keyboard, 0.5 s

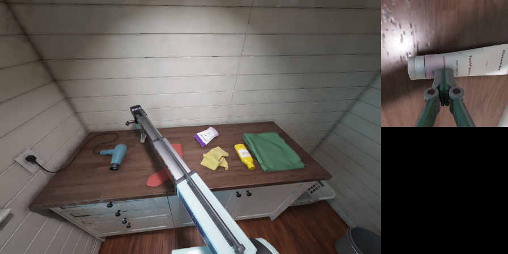R -391 688 809, 0 100 0, -17 0 98, 0. Base. Head -6 37. Camera 734, 0 60 80, 100 0 0

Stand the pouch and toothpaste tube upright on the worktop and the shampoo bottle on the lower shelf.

> d2 s25
